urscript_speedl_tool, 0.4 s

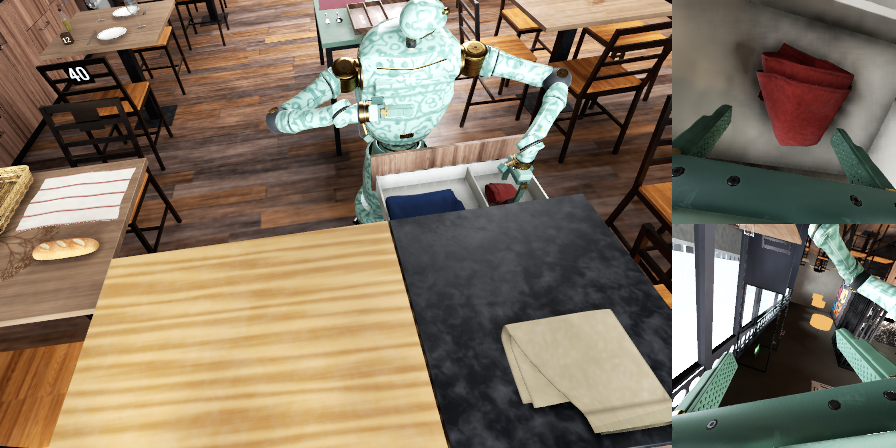R 164 710 1111, 100 -4 -8, 9 45 89, 110. L 579 1120 1158, -7 100 5, -10 -5 99, 110. Base. Camera 1780, -6 74 67, 100 9 0

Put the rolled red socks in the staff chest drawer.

speedl(in_tool([0.000, 0.000, 0.000, 0.00, 0.00, 0.00]), a=5) # right
rq_move(0) # right
speedl(in_tool([0.029, 0.014, -0.114, 0.08, 0.17, 0.01]), a=5) # left
rq_move(1) # left
set_base([0.000, 0.000, 0.000])
